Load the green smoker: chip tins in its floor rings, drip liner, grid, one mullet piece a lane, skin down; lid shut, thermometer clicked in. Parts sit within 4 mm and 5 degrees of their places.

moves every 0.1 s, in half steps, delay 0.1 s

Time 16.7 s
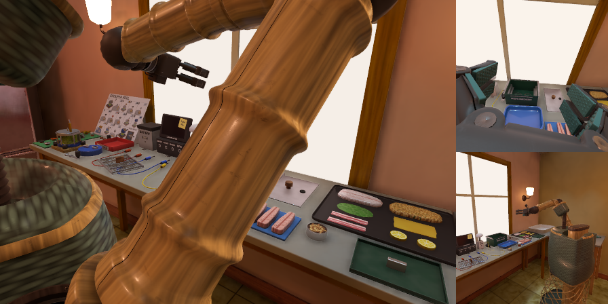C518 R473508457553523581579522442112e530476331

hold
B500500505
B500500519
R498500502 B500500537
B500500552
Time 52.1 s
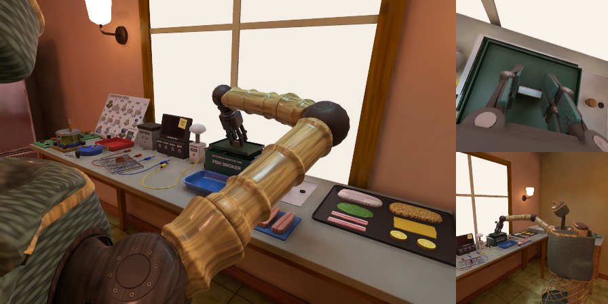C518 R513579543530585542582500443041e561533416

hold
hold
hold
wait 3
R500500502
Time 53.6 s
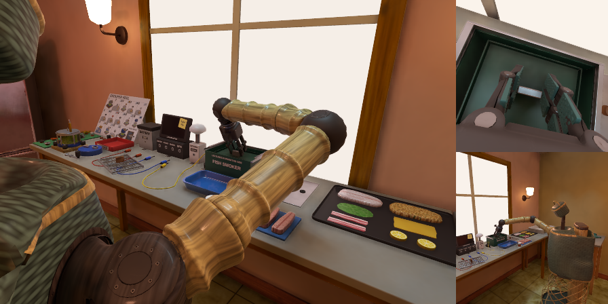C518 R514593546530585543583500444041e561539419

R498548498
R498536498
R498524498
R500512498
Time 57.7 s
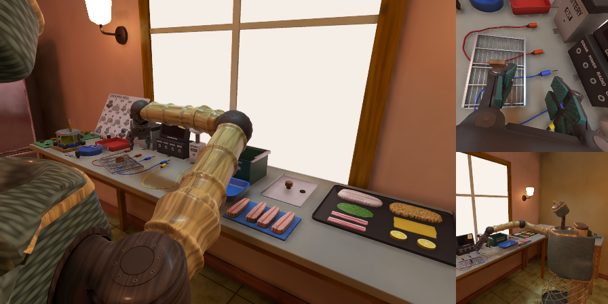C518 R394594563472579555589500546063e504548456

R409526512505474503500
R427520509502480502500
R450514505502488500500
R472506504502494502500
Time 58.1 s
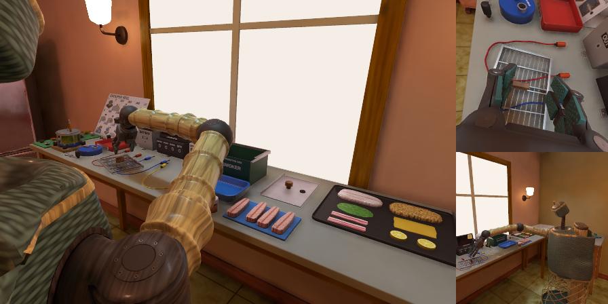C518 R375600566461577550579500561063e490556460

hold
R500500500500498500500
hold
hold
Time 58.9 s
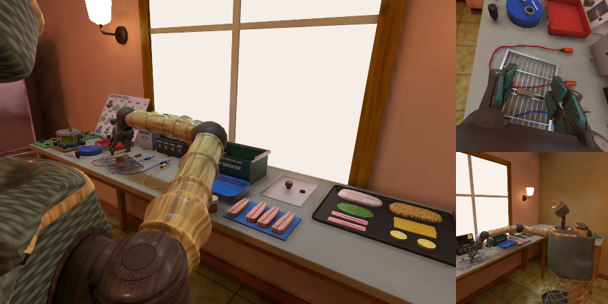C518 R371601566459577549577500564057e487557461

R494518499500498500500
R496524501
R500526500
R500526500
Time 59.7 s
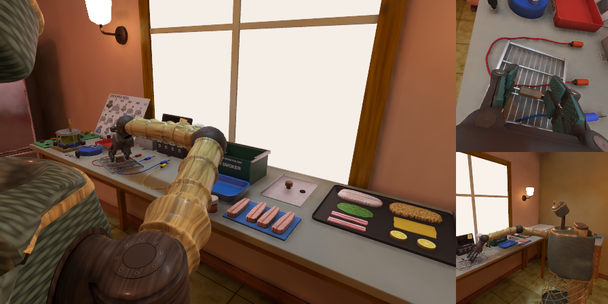C518 R370610566459577549576500565057e487562462

hold
R500498498500500500474
hold
R500500500
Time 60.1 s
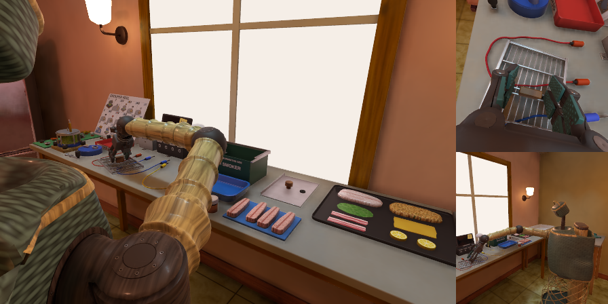C518 R370611566458577549576500565050e487562462

hold
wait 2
R500486500500500500492
R506470499
R522448497
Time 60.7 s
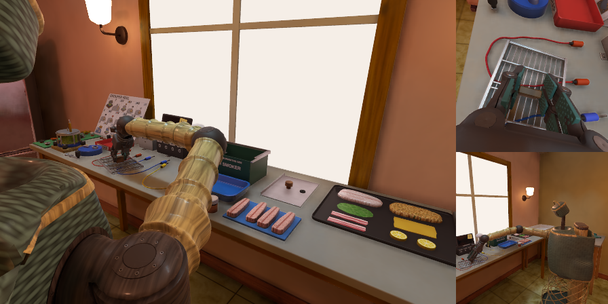C518 R370610566459577549576500565037e487562462

R539436492500498500500e539478490
R563430488500496500500
R581432488500494500500
R589434487
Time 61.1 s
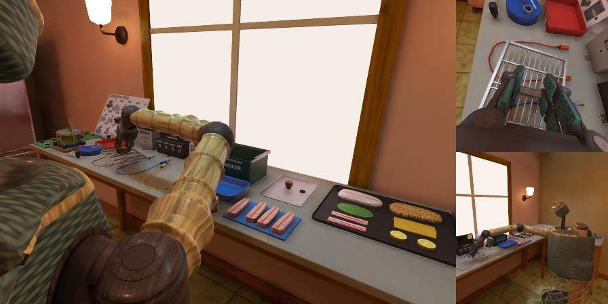C518 R378597565458577549575500566037e495556460

R593434486500496500500
R593434484500494500500
R593436484498494500500
R593438486498494500500
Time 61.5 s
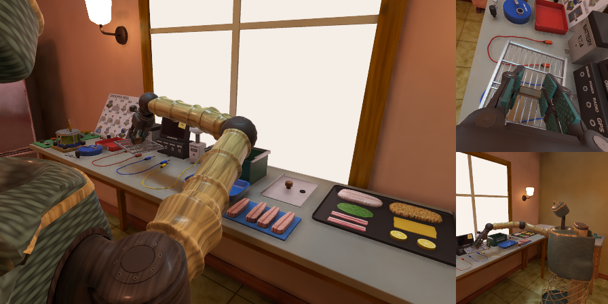C518 R398583561456576548573499568037e512551454

R593434486500494500500
R593434484500494500500
R591436484
R591436486500496500500
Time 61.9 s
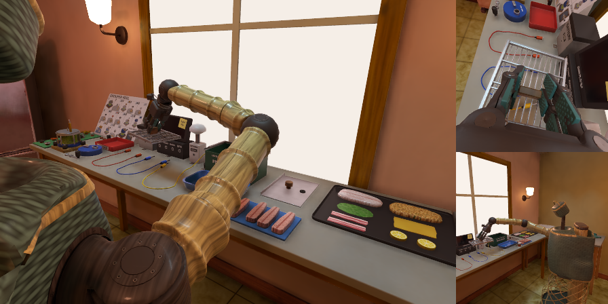C518 R418569558454576546570500571037e527547447

R591436486500494498500e548490470
R595442486498494498500e548498470
R597454485498496500500
R601468485500496500500
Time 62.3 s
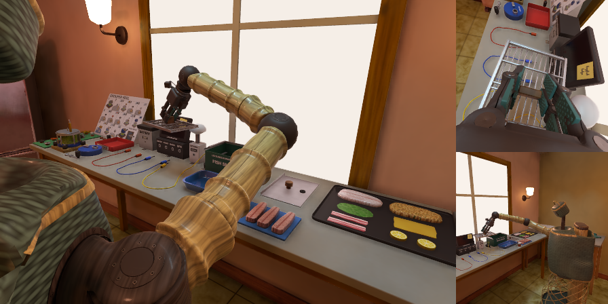C518 R438556555453577544567500574037e538545440

R605484482500494500500
R607492484
R611498483500496500500
R608500482500494500500
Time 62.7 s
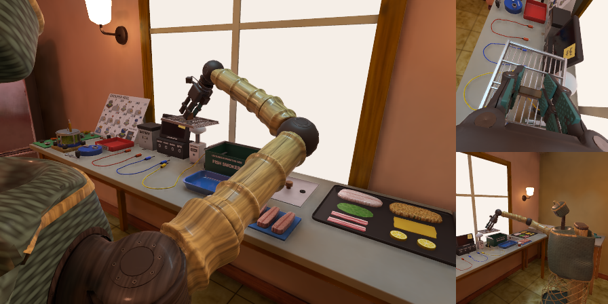C518 R461551551451576542565500576037e551547432

R608500482500494498500
R611500483498496498500
R609502484498496500500
R601514483500494500500e541528463
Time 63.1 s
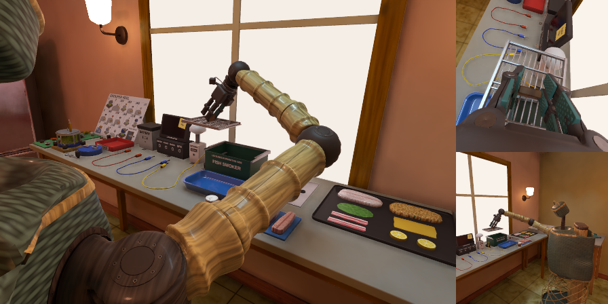C518 R485551547449576540562500579037e562550423

R593530484e539534466
R577554488500496500500
R565572490500494500500
R555582492
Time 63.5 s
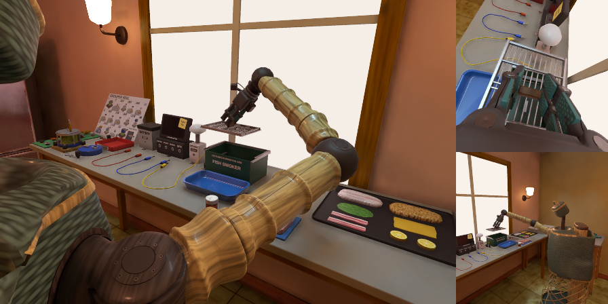C518 R505558544448576538559500581037e571557415

R547578491500496498500
R531558493
R519534495
R508516497
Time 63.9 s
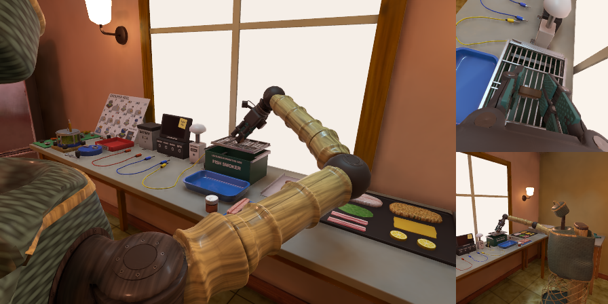C518 R516574542447576537556500583037e576565410

hold
hold
hold
hold
R494500503
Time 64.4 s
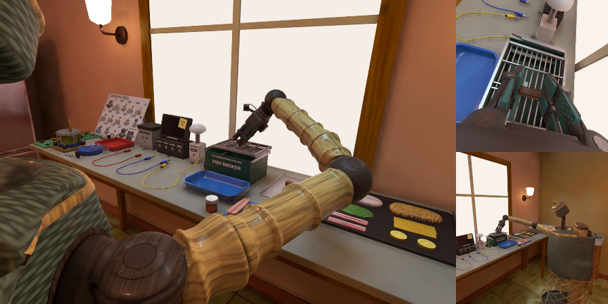C518 R517577542447576537556500583037e577566409

R489500506500498500500
R481504511
R478508513
R477524511
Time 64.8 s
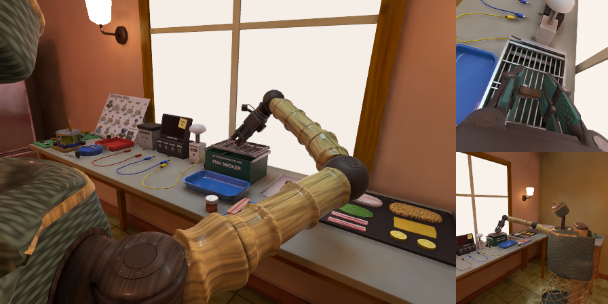C518 R515577544447576536556500583037e576566411

R483538509500500502500
R491552505
R496560503500500502500
R498554502
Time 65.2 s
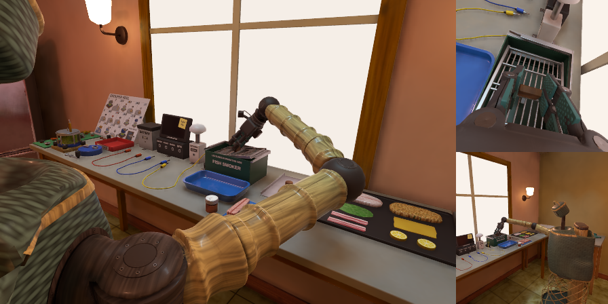C518 R512586545447577535556500583037e575568413

R502534500
R500524498
R498516500
hold
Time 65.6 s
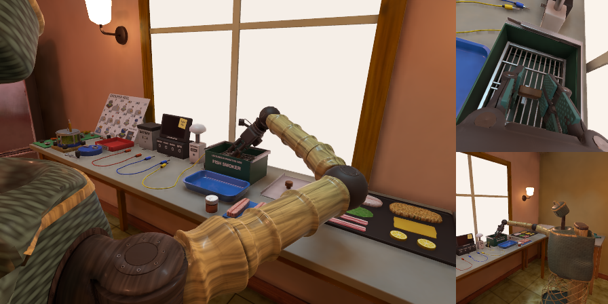C518 R512593545445575537556500583037e576573411

hold
hold
R498500500500500500500
hold
hold
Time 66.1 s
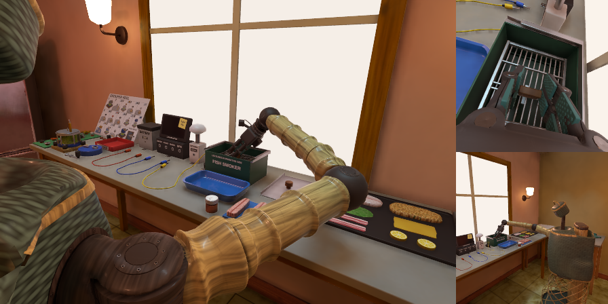C518 R512594545445575537556500583037e577573411

R498498500
R498498500500500500500
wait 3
R498500498500500500517
hold
hold
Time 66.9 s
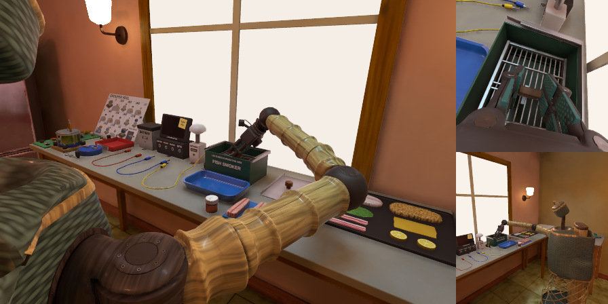C518 R512594546445575537556500583039e576573411

R500498500
R500496500
R498484500497500496500
R495468497
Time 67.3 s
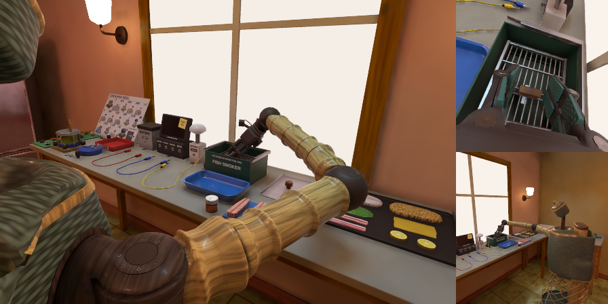C518 R512593546445575537556500583054e577573411

R496450488500504498500
R504440475500512498495
R511448452498522498500
R512464433498528498500
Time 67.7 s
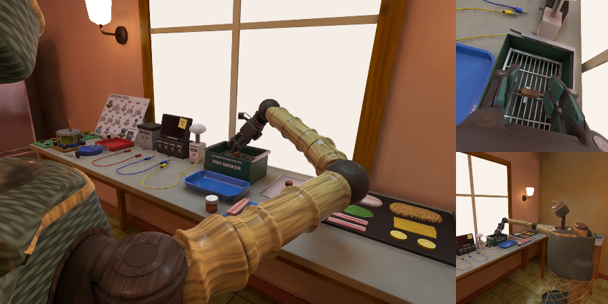C518 R512584543448576538559500581053e577568409

R516476421498534498500
R517482414498536498500
R517488410498538500500e542496417
R517488410498538500500
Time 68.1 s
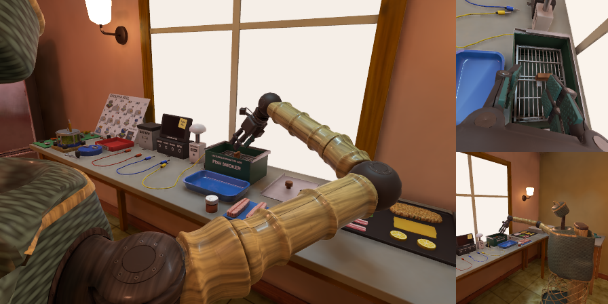C518 R516578527460578548577500564049e587563393

R517488412496538499500
R515490413496538499500
R513498415496538499500
R516512417496538499500
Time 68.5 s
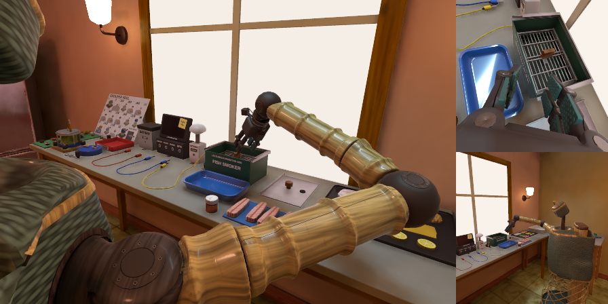C518 R519576507476578557592501539049e594563376

R516530421496538499500
R517540423496538501500
R515546425496538501500e515522451
R515548425496538501500e510524460
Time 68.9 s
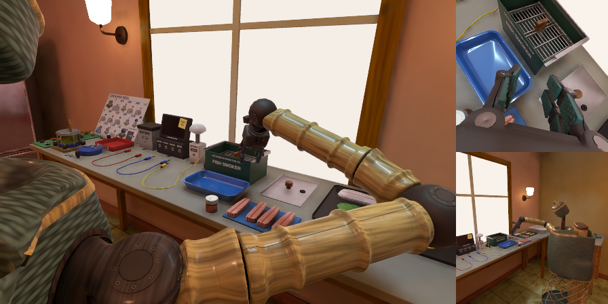C518 R523581490493580560599501511049e598564362

R515550425494538501500
R515550425494540501500
R515550425494540499500
R513548427496538499500
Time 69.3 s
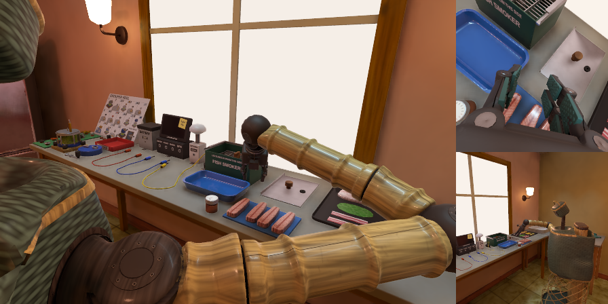C518 R527592473510581558598502481049e600569353

R514546431496536501500
R513540437496532501500
R509528454496524499500
R504518473496514499500
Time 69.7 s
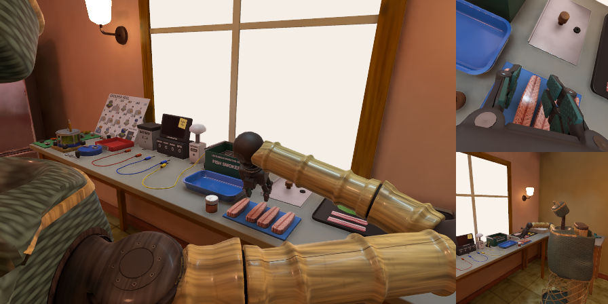C518 R530602458524582552590501456049e601572346

R500510490
R500502498498502500500
R500500500
hold
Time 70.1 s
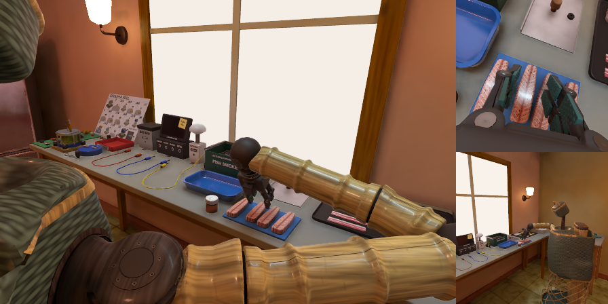C518 R530604454528583549587500450049e601572345

hold
R498498502500500500494
R501500506
R502502514
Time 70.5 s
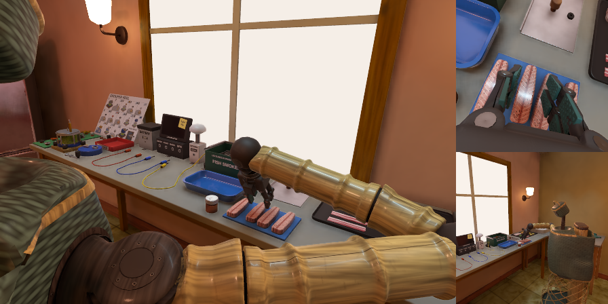C518 R530604454528583549586500450042e601572345

R506504523500498500500
R509508531
R509512531500498500500
R506516523
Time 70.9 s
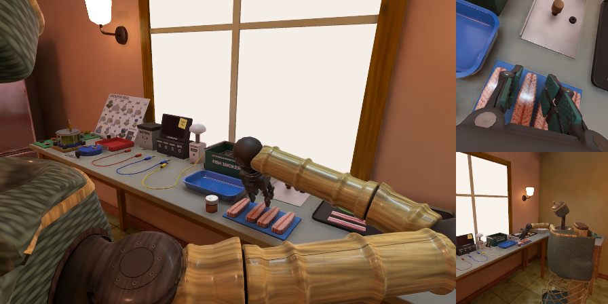C518 R532606460527583549587500451043e601572347

R502520512
R498520500
R493514493
R490510487
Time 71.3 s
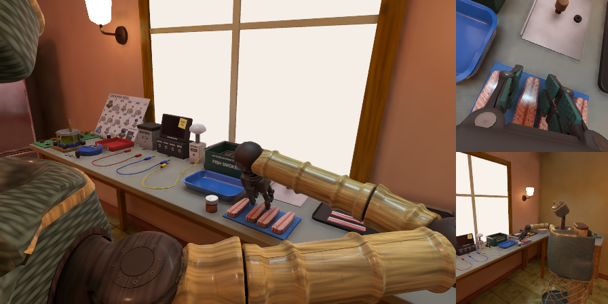C518 R533610462527583549587500451043e601573349

R485506482
R483504478
R485502478
R487500482
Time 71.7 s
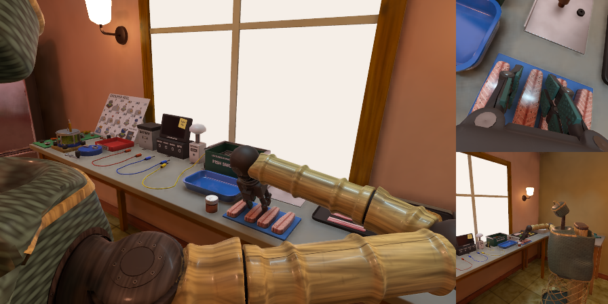C518 R529611458527583549587501451043e601573348

R490500487
R495500493
R497500496
hold
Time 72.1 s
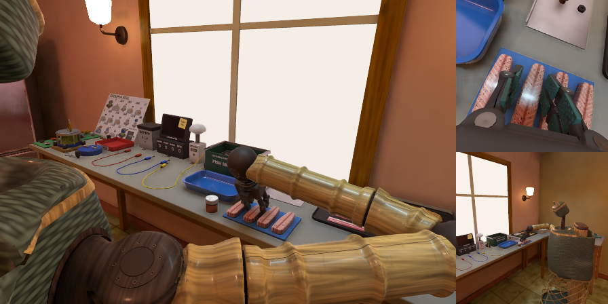C518 R528612455527583549587501451043e601573347

R498498500498500500492
hold
R500498500
hold
